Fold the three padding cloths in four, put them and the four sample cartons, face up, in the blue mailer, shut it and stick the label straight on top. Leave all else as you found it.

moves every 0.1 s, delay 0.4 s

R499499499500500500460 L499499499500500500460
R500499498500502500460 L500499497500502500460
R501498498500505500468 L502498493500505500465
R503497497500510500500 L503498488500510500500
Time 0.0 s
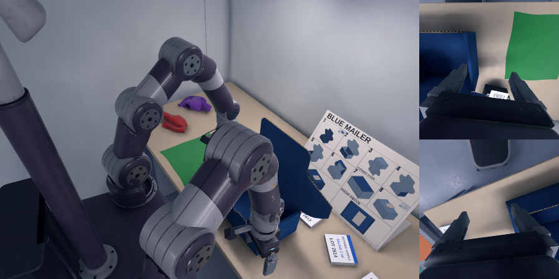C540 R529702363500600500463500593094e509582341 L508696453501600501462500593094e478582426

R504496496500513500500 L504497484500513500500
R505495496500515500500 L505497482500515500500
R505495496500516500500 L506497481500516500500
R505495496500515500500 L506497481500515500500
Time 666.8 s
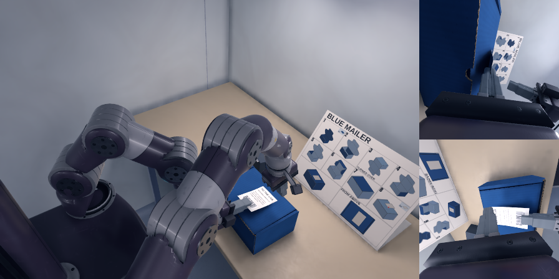C540 R550685406520597513418524448000e507587354 L526701409581522554518402512000e477620377

R496503508
R494506513499500501500
R493509516499500502500
R493511517499501502500
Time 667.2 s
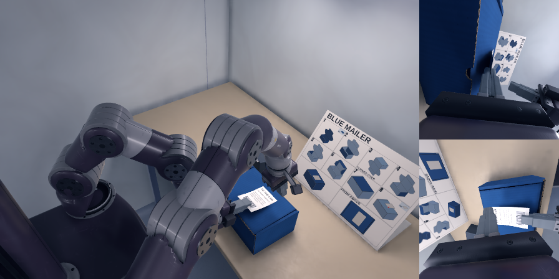C540 R550685406520597513418524448000e507587354 L526701409581524553520403514000e477619377

R493513515499501502500
R493515513499500502500
R494516512499500502500
R495517509
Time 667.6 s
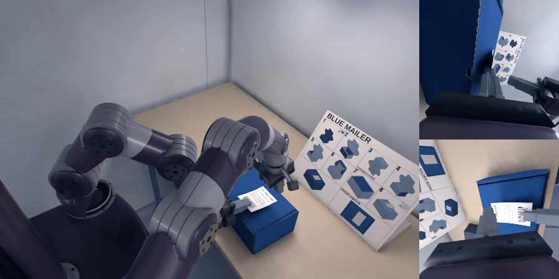C540 R549687411519597512418523448000e506592357 L526701409581524553520403514000e477619377

R496518507500500501500
R496515505500500502500
R497511502
R499505500500500500500
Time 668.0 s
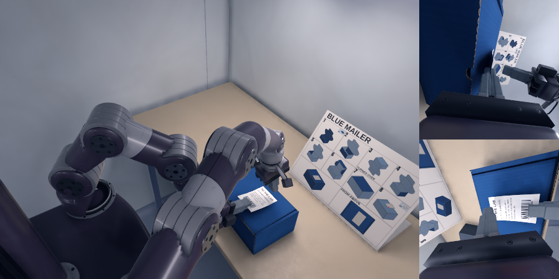C540 R546694418515598509417518448000e506602362 L526701409581524553520403514000e477619377

hold
R499499499
hold
hold
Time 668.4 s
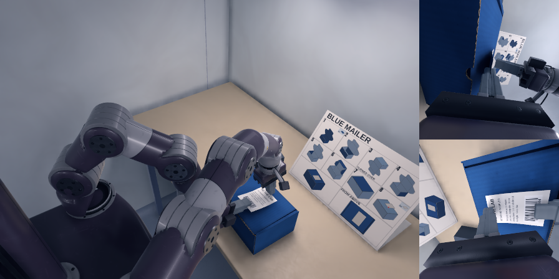C540 R545701421513599509416516448000e507609365 L526701409581524553520403514000e477619377

R499500499
R499502499
R499502499
R500501499
R500501499
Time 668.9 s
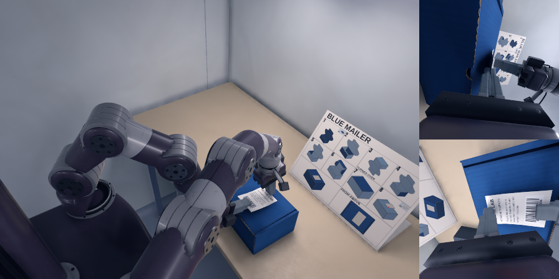C540 R545702421513599509416516448000e507610365 L526701409581524553520403514000e477619377

R499502499
R499502500
R499502500
R499502499
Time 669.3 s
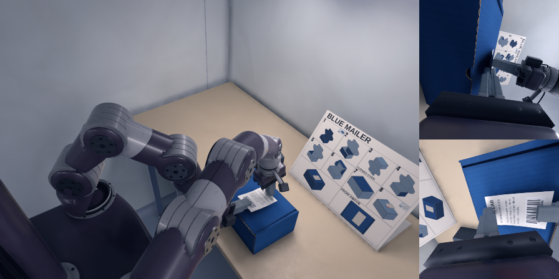C540 R545703421513599509416516448000e507610365 L526701409581524553520403514000e477619377

R499502499
R499502499
R500502499
R500503499
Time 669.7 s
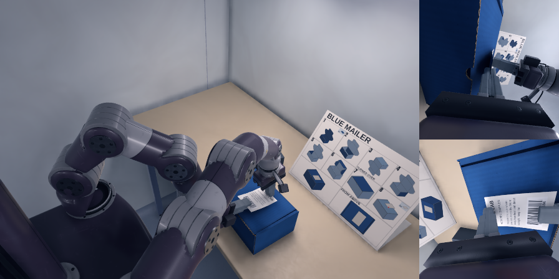C540 R545704421513599509416516448000e507612365 L526701409581524553520403514000e477619377

R499499499
hold
hold
hold
